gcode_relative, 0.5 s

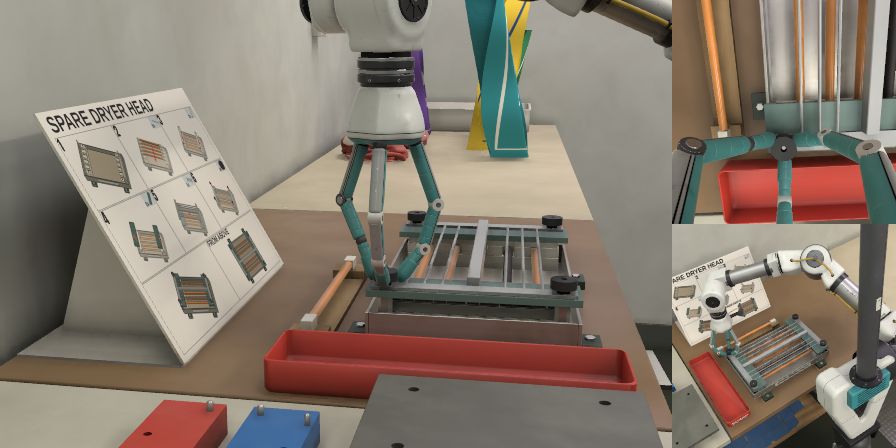R 534 212 66, -1 0 -100, -86 51 0, 20, tips 0 -16 199, 14 9 199, -14 9 199. Camera 368 1149 325, 22 -95 -21, -97 -23 0

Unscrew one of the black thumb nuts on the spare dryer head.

G91 G1 X0.2 Y-0.1 Z0.1 A0.0 B-0.2 C59.3 S16.2
M100 (index) 0.3 -1.2 0.0
M100 (middle) -1.2 -0.1 0.3
